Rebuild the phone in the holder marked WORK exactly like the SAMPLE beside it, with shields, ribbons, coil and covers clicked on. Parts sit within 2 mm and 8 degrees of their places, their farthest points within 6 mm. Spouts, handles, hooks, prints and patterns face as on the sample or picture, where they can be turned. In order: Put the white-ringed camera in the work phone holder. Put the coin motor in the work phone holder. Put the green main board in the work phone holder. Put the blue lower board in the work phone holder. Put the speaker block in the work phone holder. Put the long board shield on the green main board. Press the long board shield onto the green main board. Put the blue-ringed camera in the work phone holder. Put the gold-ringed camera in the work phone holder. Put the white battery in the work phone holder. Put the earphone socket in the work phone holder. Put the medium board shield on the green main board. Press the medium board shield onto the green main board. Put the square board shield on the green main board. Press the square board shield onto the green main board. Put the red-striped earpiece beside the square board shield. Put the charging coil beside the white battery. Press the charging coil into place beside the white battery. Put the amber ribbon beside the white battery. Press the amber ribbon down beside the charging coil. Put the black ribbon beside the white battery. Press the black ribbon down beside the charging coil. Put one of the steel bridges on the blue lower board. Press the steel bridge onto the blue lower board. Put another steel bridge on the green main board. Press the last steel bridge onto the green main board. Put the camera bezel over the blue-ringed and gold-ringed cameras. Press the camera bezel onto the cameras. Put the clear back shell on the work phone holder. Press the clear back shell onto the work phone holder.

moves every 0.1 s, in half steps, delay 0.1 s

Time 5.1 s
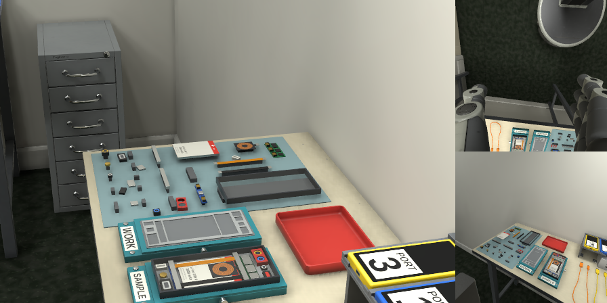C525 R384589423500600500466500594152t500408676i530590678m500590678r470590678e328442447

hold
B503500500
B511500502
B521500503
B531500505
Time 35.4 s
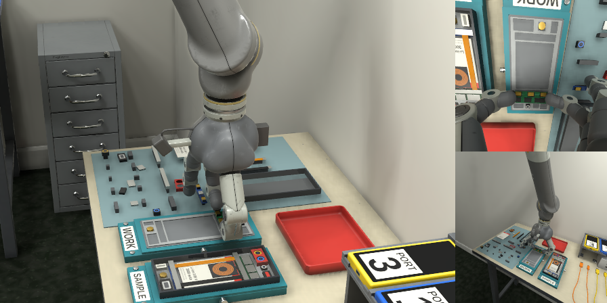C525 R501638482499600504476496597047t500463659i530600673m500533661r470602673e448485487

R499510504i500506497m500499500r500504498
Rt500501499i500506497r500505498
Ri500506496r500504497
Ri500506496r500504498
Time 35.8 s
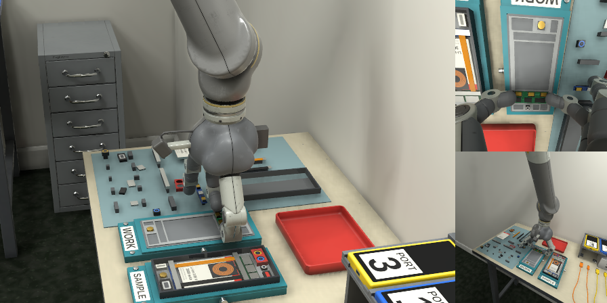C525 R500639482499600505476495597047t500464659i530606671m500534661r470608669e449486487

Ri500505497r500503498
Ri500504497m500499499r500503498
Ri500503498
Rr500502499
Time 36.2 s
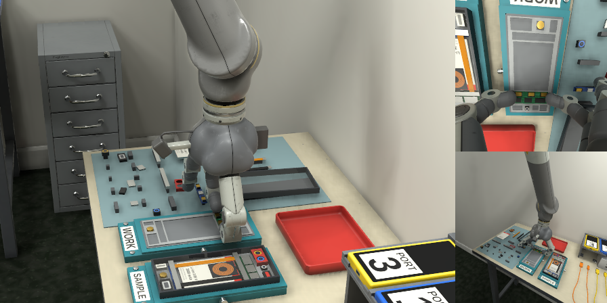C525 R500639483499600504476496597047t500464658i530612666m500534661r470613666e449486488

R500500500500502500500i500502499r500502499
R498498499502502501500
R500498497502500501500i500501499r500501499
hold
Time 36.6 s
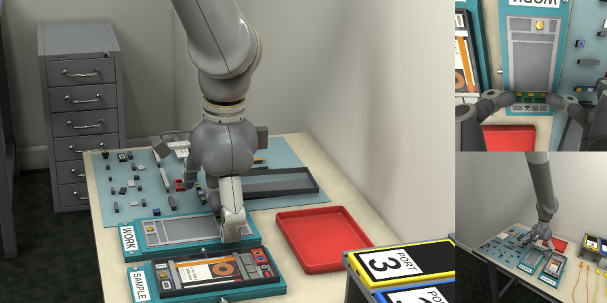C525 R500639482499600504477495597047t500464658i530615665m500534661r470615665e449486487

hold
R500500500501500498500
hold
Rt500500501m500500501
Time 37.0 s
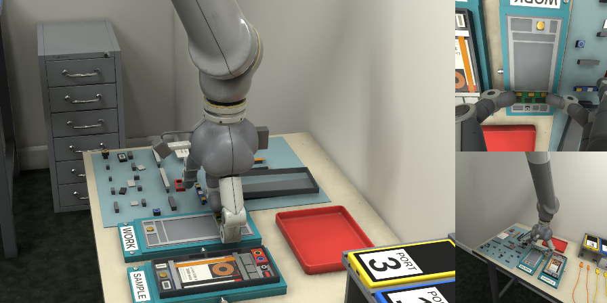C525 R500639482499600505477495597047t500464658i530615665m500534661r470615664e449486486

R500496500t500499502m500501502
R500492500r500499500
R500490500t500499501i500503498r500503498
R500492500i500506495m500501500r500506495
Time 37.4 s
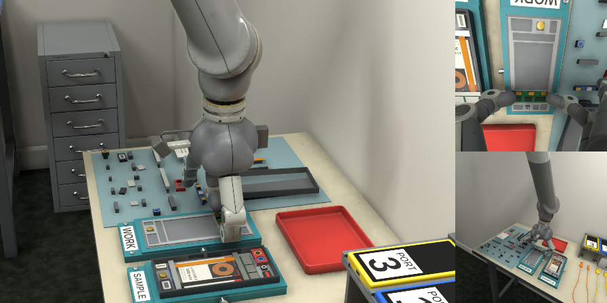C525 R500638482499600505477495597049t500463660i530615665m500535663r470615665e448485486

Rt500499500i500507494r500507494
R499498502i500506495r500506495
Ri500504497
Ri500503498
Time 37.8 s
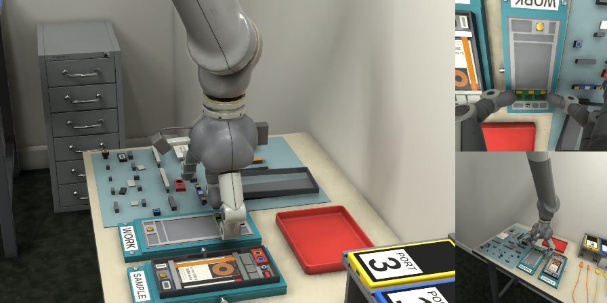C525 R500637482499600505477495597051t500462660i530623658m500536663r470623658e448485487

Rt500501499m500499498r500501499
R500494503t500510498m500490498
R498484509t500512498m500488498
R492482522
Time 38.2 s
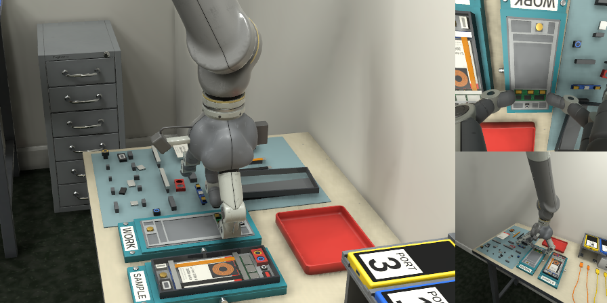C525 R500636483499600505477495597041t500466659i530625657m500531661r470625657e447483487

R486488538499498502500t500508499m500488499
R484494547m500495500
R484496550t500508500m500495500
R483500548498500499500t500500499m500495498r500499501
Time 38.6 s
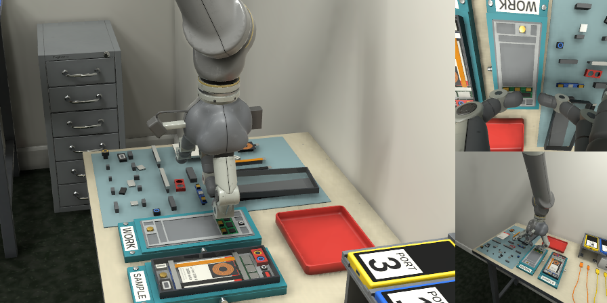C525 R497634493499600505476495597020t500477658i530625657m500520660r470625657e447480493

R483502548t500498500m500499500r500500501
R485510545t500503500m500498500
R487518537499498502500
R492520522t500505498i500499501m500493497r500499501
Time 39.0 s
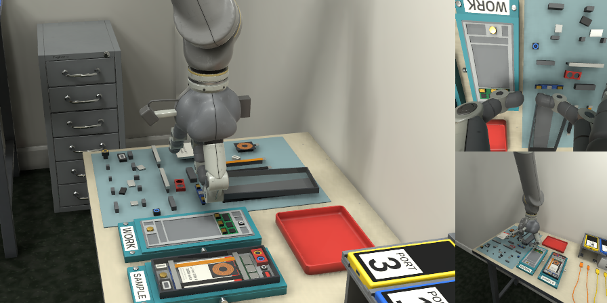C525 R494635501499600504476496597016t500478658i530625657m500517660r470625657e448479500

R497518510500500500500t500511493i500496503m500481489r500497503
R497512503t500501500i500500499m500501501r500501499
Ri500502498
R500500500
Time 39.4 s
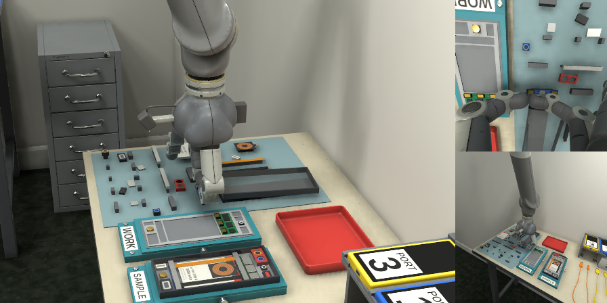C525 R493638503499600503476497597002t500484656i530622659m500509656r470623658e449481501

hold
hold
R500504500
R500510500
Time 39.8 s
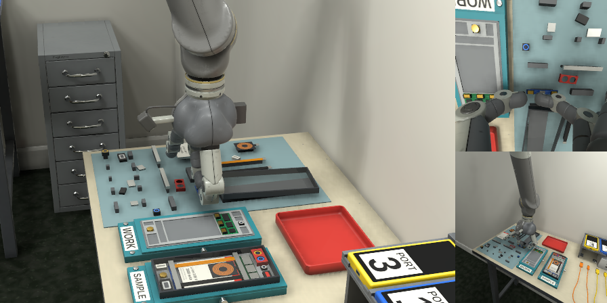C525 R493639503499600503476496597011t500481658i530625656m500516660r470625657e449481501

R500512500
R500510500
hold
R500502500
